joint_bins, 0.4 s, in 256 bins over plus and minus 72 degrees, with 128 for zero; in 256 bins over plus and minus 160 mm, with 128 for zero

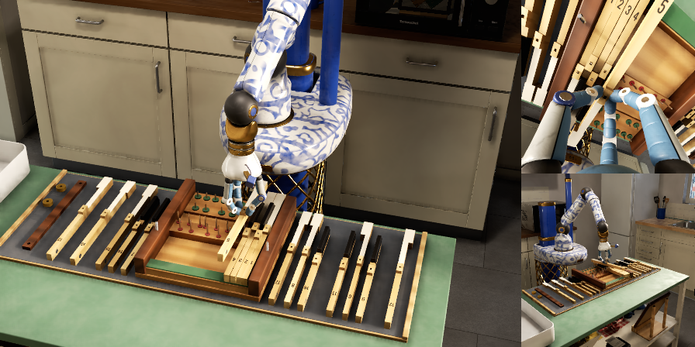R joints -45 31 -45 117 38 39 65, 489 65 117, 12 4 -99, 0 -100 -4, 6, tips 0 -15 146, 5 7 143, -5 7 143. Torso joints 519. Base. Camera 1909 507 1197, -80 -23 -55, -27 96 1

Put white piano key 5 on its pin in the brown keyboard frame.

128 128 128 129 128 127 128 26 128 128 128 128 128 128 128 128 128 128 128 128 128
